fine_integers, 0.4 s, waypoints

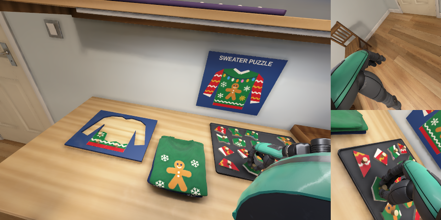R 195 -556 43, 0 0 -100, 97 -25 0, 5, tips 15 36 124, 24 56 126, 6 57 126, -10 40 64, -21 39 58. L 300 520 167, 1 -1 -100, -91 -41 0, 96, tips 15 12 123, 21 -106 124, 4 -106 125, -13 -107 122, -28 -104 102. Base. Head -34 27. Camera 141 -52 495, 66 -50 -56, -55 -83 8
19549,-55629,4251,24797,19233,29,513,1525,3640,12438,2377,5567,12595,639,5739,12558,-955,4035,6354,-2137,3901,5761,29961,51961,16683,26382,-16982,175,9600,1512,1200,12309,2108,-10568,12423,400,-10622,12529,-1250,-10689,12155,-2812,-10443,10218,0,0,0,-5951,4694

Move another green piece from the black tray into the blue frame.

22799,-52432,9243,24841,19126,129,0,1614,4118,12348,2344,5221,12504,628,5550,12507,-955,4027,6210,-2121,3949,5679,29978,52018,16644,26247,-17147,94,9600,1511,1200,12309,2107,-10568,12423,400,-10622,12529,-1250,-10688,12155,-2812,-10443,10218,0,9,9,-5947,4695
